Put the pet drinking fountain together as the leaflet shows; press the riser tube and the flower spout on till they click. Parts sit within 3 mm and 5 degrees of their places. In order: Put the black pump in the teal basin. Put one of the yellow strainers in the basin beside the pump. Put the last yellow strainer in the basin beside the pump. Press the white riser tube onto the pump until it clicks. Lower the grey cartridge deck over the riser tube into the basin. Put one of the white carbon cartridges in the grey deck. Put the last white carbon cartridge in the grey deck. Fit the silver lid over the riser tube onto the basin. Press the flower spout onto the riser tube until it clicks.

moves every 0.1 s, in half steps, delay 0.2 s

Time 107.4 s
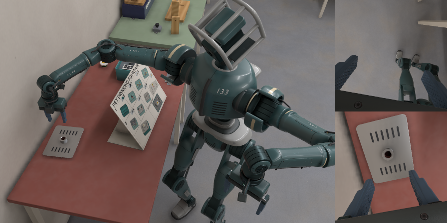C544 R379779515500600501600500490060e438710560 L566737388500600500425500566110e637693406

R500522502
R498546504
R496566506
R496576504500502500500
R498582506
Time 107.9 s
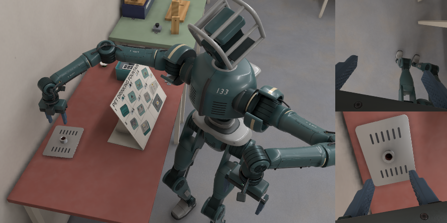C544 R379784516500600501600500490060e438712559 L566737388500600500425500566110e637693406

R496584506
R496582506
R498580504500500502487
R498564502
R500546502
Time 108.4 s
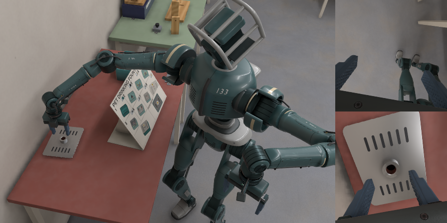C544 R378808517501600501599499490060e437724552 L566737388500600500425500566110e637693406

R500524500500500500500
hold
hold
hold
R500500502500500500460
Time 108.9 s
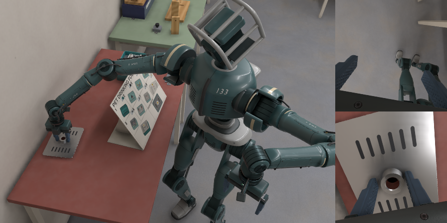C544 R378817517500600501599500490047e438729549 L566737388500600500425500566110e637693406

R500500500500500500460
R500500500500500500460
hold
hold
hold
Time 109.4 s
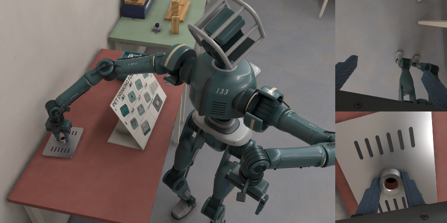C544 R378817517500600501599500490036e438729549 L566737388500600501425500566110e637693406

R504476510
R509452524
R518434553500502500500
R529432579500504498500
R536436596
R540442602500504498500
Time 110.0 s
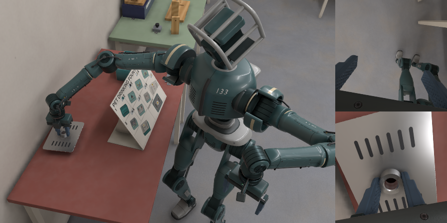C544 R380808523500600501599500489036e438722560 L566737388500600501425500566110e637693406

R540446602
R538448602500504500500
R538450604
R540450604500504498500
R540448604e569518569
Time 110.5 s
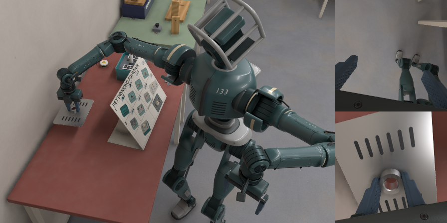C544 R391791553500600500599500485036e454716595 L566737388500600501425500566110e637693406

R540448604500502498500e570524561
R540450602500504498500e566522551
R540448602e562516543
R538450600500502498500
R536452594500504498500
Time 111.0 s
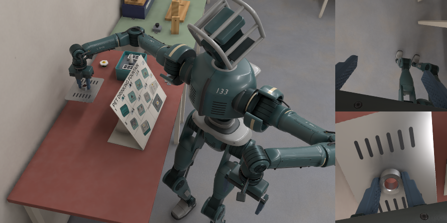C544 R401779579501600500598499482036e469720609 L566737388500600500425500566110e637693406

R529462577
R520472553
R511486526
hold
R500498500
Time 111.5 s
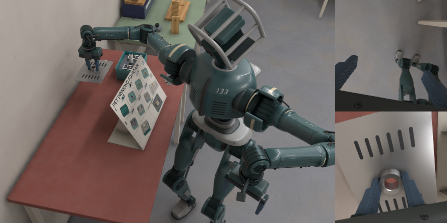C544 R409767602502600500598498480036e482721616 L566737388500600500425500566110e637693406

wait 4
R500498498
hold
hold
hold
B497498500
B490494500
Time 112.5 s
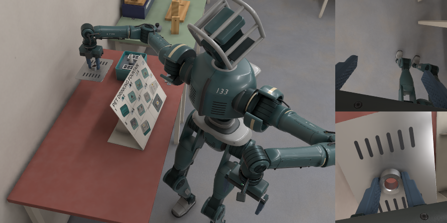C544 R409767602502600500598498480036e482721616 L566737388500600500425500566110e637693406

R500500502 B479487500
B468481501
B459475502
B452471502
B448468501
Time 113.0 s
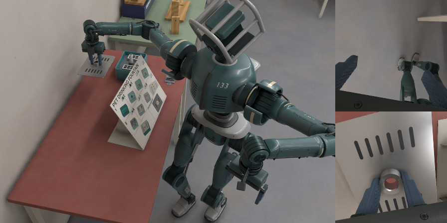C544 R411767613502600500598498480036e483721626 L568737400500600501424500565110e639693416

B447468501
B448469502
B451471502
B457474501
B464478501
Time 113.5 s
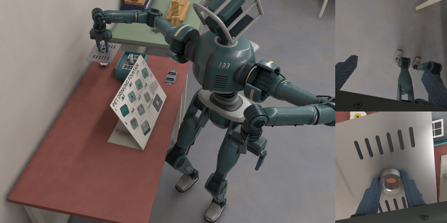C544 R416767645502600500598498481036e488721658 L575737433500600500424500565110e645693448

B474484501
B484490500
hold
hold
hold
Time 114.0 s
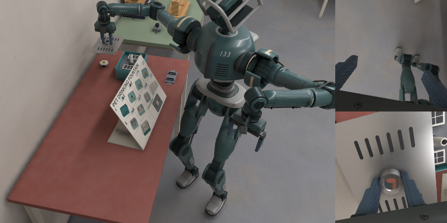C544 R419767663502600500598498481036e491721678 L578737451500600500424500565110e649693469

hold
hold
hold
hold
R500518500
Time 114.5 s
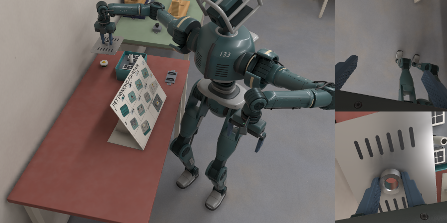C544 R419767662502600500598498481036e491721678 L578737450500600500424500565110e649693469

R498540500
R498546500
R498538498
R500522498
R500506500
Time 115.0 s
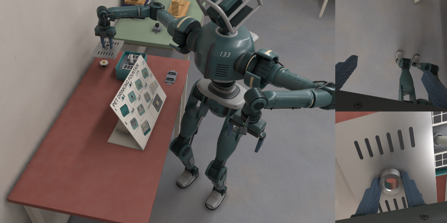C544 R419776662502600500598498481036e491722678 L578737450500600500424500565110e649693469

hold
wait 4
R500498498
hold
hold
hold
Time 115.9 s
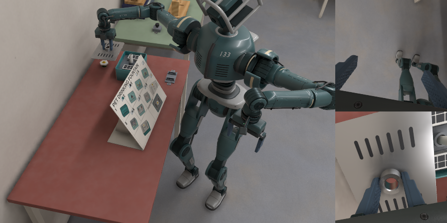C544 R419777662502600500598498481036e491722678 L578737450500600500424500565110e649693469

R520498499
R542498500e539512516
R564498499e557516520
R578498497500500500500
R586498498
R588500498
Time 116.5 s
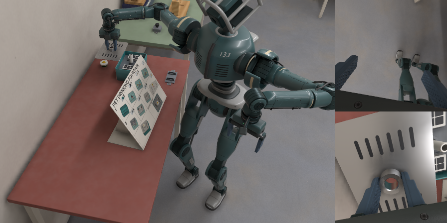C544 R429777661502600500598498481036e503724682 L578737450500600500424500565110e649693469

R586504498e580508511
R576508497e570512505
R546520498
R518528499
R504522500502500500500
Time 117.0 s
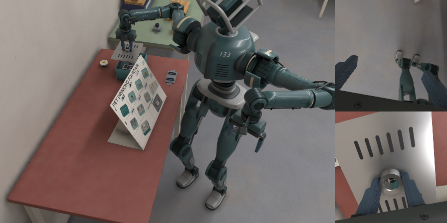C544 R451778661502600500598498481036e522726685 L578737450500600500424500565110e649693469

hold
hold
hold
hold
R500500504500502498500
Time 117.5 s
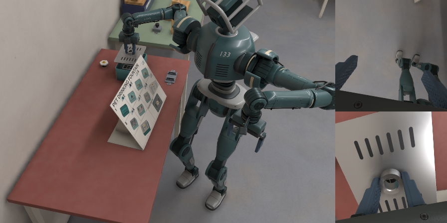C544 R452782661502600501598499481036e523726685 L578737450500600501424500565110e649693469

R502502506
R504504506
R502506502
R500508500
R500510500
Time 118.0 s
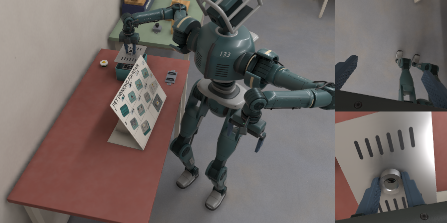C544 R453783662503600501598498480036e523726685 L578737450500600500424500565110e649693469

R500510500
R500510500
R500510500
R500510500
R500510500
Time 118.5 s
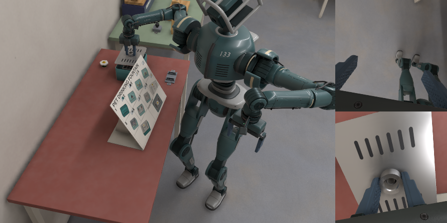C544 R453786662503600501598498480036e523726685 L578737450500600500424500565110e649693469

R498510500
R498508500
R500508498e500490502
R500510498e498488502
R500510500e496488502
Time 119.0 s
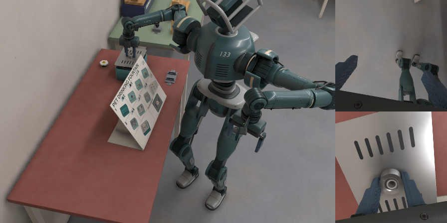C544 R452789662502600501598498480036e522727685 L578737450500600500424500565110e649693469

R500510500e498488502
R500510500e498488502
R498510500e498490502
R500510500e494494500
R500508500e494492500
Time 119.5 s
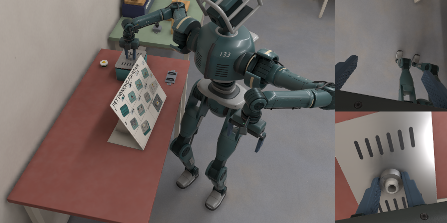C544 R452793662503600501598498481036e521723685 L578737450500600501424500565110e649693469

R500508500e496486502
R500510500e496486502
R498510500e492492500
R498510500e492494500
R500498500e500504500
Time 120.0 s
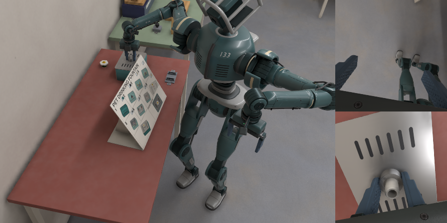C544 R452795662502600500598498481036e520721685 L578737450500600501424500565110e649693469

Re498504500
hold
hold
hold
hold
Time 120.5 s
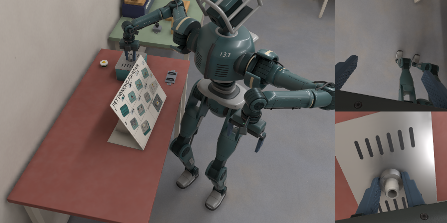C544 R452795662502600500598498481036e520720685 L578737450500600500424500565110e649693469

R500500498500500500516
hold
hold
hold
hold
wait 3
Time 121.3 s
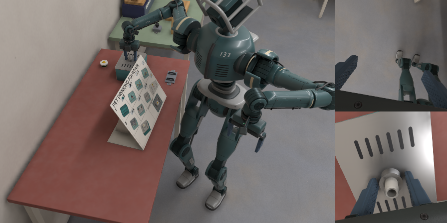C544 R452795661502600500598498481052e520720685 L578737450500600501424500565110e649693469

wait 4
R500502502
hold
hold
hold
R500470500
R496440500500500500525
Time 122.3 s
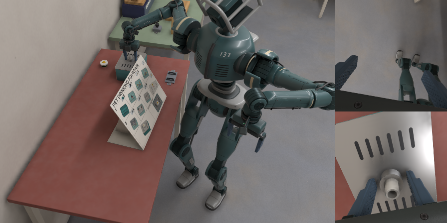C544 R452795662503600500598497481052e520720685 L578737450500600501424500565110e649693469

R470426507500504500500e484488499
R439432517500510500500
R409470526498516502500
R391512531500520502500
R389542531500522500500e399516474
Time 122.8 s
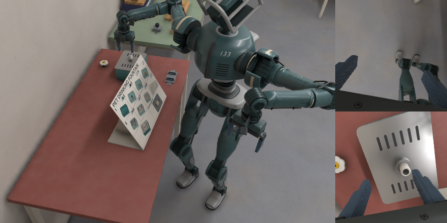C544 R440780665502600500596498474077e511717684 L578737450500600501424500565110e649692469

R393560530500522502500e399522466
R399570530502522502500e400518456
R407574526502520502500e398512446
R427562521502516504500e416508450
R447544516502512504500
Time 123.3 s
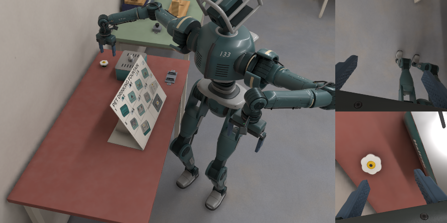C544 R412796673502600500589498455077e483721673 L578737450500600500424500565110e649692469

R474522511
hold
R500502502
hold
R502504502
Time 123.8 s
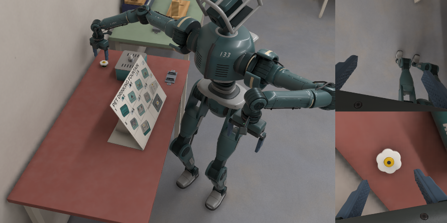C544 R405802676501600500587500450077e475721667 L578737450500600500424500565110e649693469

R506518508500506500500
R507534514500510500500
R507544512500510500500
R506546508500506500500
R502542508500504500487e465486469
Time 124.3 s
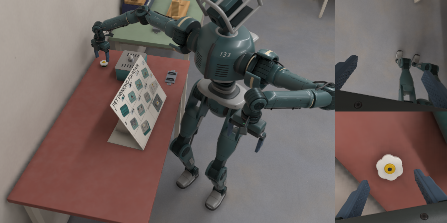C544 R406807678501600500584500446077e474722667 L578737450500600500424500565110e649693469

R498536506e454474454
R498534502502502502500e458488454
R498524498e475500471
R500510498e490502490
Re498502498
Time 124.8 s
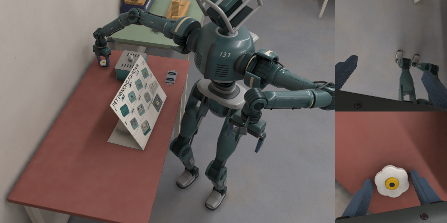C544 R407818680500600501582500443064e464719657 L578737450500600500424500565110e649693469

hold
R500500500500500500460
R500500500500500500460
R500500500500500500460
R500500500500500500490
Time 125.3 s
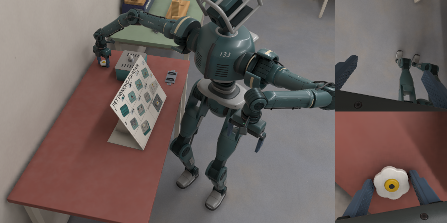C544 R407818680500600501582500443053e464719656 L578737450500600501424500565110e649693469

R500500500500500500490
R500500500500500500490
R500500500500500500490
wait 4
R504476500500500498500
R508448498e544484550 Le500502500
R516424497498504500500
R524408495500504500500
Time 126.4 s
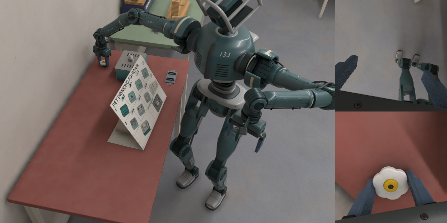C544 R407815679501600501582500443052e469718662 L577737450500600501424500565110e649693469

R539402486500504500500
R555402478502504500500
R571412473500504500500
R581424467500504498500
R590434464500504498500
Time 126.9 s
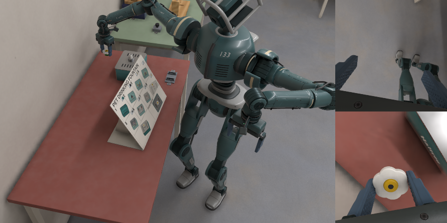C544 R417790675500600502580501440052e490706677 L578737450500600500424500565110e649693469

R592442462498504498500
R594446460498506498500
R592450462e582468507
R575458469498504498500e572492507
R555470476e552500504
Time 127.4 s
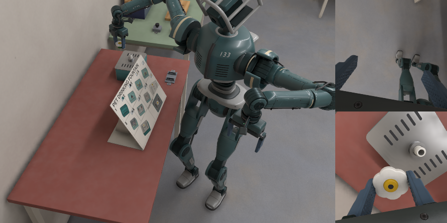C544 R441773666500600502577502436052e514694682 L578737450500600500424500565110e649693469

R531486485
R510498492
hold
hold
R502522498
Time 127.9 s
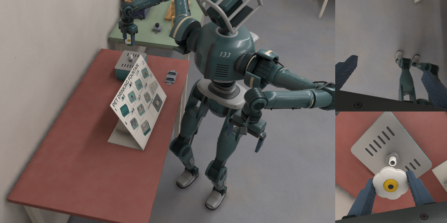C544 R451767662500600501576501435052e521694682 L578737450500600500424500565110e649693469

R504546498
R504566498
R502572498
R500560500e484520503
R500540500e492518504
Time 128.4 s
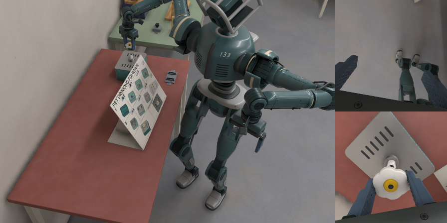C544 R452778661501600501576500435052e518697683 L578737450500600501424500565110e649693469

R500518500
hold
R500500500
hold
R502502500
R502506500500502500500
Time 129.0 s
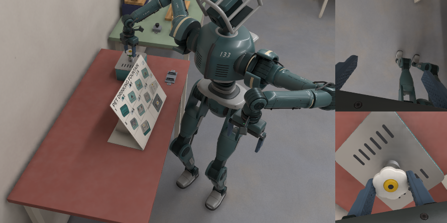C544 R452785661500600501576500435052e517699683 L578737450500600500424500565110e649693469

R502512500
R500516500
R500518500
R500526500
R498530500
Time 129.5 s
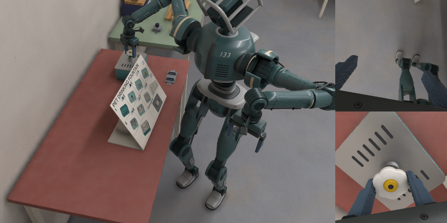C544 R453787661500600501576500435052e517699683 L578737450500600501424500565110e649693469

R498532500
R500530502
R500516502
R500504500
R500498500
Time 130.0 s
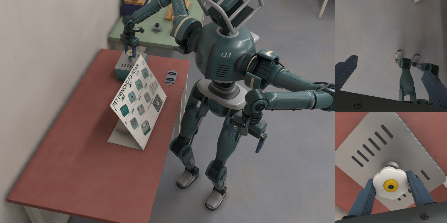C544 R453787661500600501576500435052e516699683 L578738450500600501424500565110e649693469

R500496500
R500496500500500500500
hold
hold
R500502500
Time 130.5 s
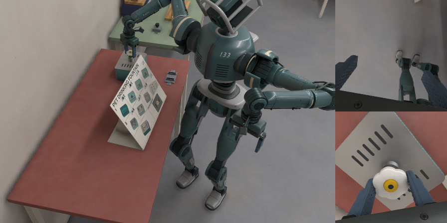C544 R453786661500600500576500435052e517699683 L578737450500600500424500565110e649693469

R500504500500500500516
hold
hold
hold
hold
hold
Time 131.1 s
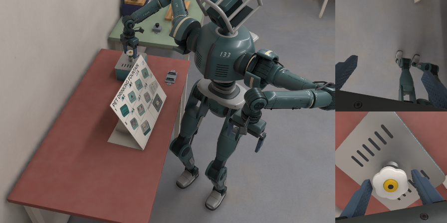C544 R453787661500600500576500435068e516699683 L578737450500600500424500565110e649693469

R500478500e510498500
R500452500e516490499
R502430500e522480497
R502418500e526480497
R502416500
R500418498
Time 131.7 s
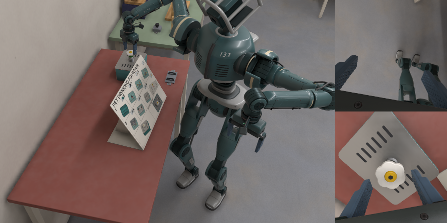C544 R453775661500600500576500435068e521696683 L578737450500600500424500565110e649693469

R500432498
R500450500
R500474502
R500492500
hold
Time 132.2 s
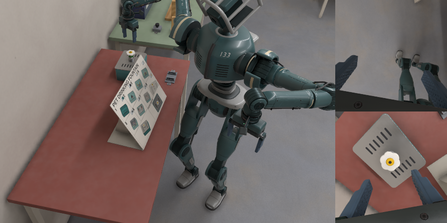C544 R452758661500600501576500435068e524691682 L578737450500600500424500565110e649693469

hold
hold
hold
hold
hold
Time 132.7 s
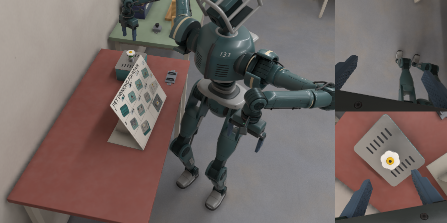C544 R452757661500600500576500434068e524691681 L578737450500600500424500565110e649693469

hold
hold
hold
hold
hold
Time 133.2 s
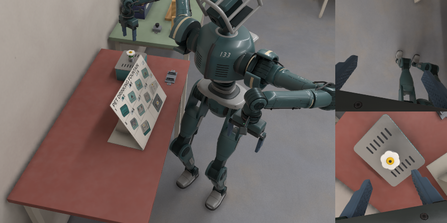C544 R452757661500600500576500434068e524691681 L578737450500600500424500565110e649693469

done
